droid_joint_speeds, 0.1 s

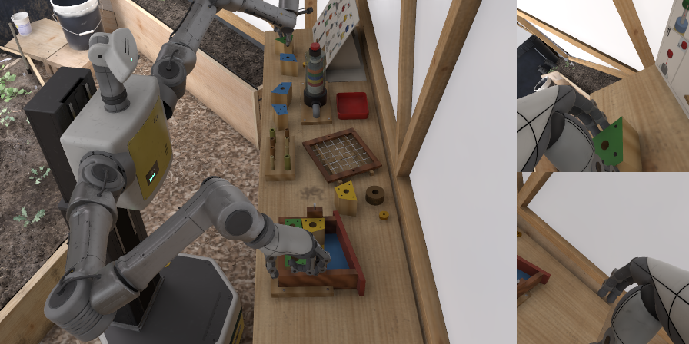R joints 65 85 -32 110 93 -80 24, 612 -382 343, 0 0 -100, 94 34 0, 66, tips 12 10 134, 25 92 135, 7 92 135, -11 43 71. L joints 73 106 -120 72 83 -59 110, 286 950 73, 0 0 -100, 52 -85 0, 46, tips 13 -16 134, 26 -79 136, 7 -78 136, -11 -43 66. Torso joints 647. Base. Camera 779 -1051 1268, -23 69 -69, 97 25 -7

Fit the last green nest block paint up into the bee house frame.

[0.00, 0.00, 0.00, 0.00, 0.00, 0.00, 0.00, 0.37, 0.000, 0.000, 0.000, 0.000, 0.000, 0.000, 0.000, 0.000, 0.000, 0.000, 0.000, 0.000, 0.00, 0.00, 0.00, 0.00, 0.00, 0.00, 0.00, 0.70, 0.000, 0.000, 0.000, 0.000, 0.000, 0.000, 0.000, 0.000, 0.000, 0.000, -0.005, -0.010, 0.000, 0.000, 0.000, 0.00]
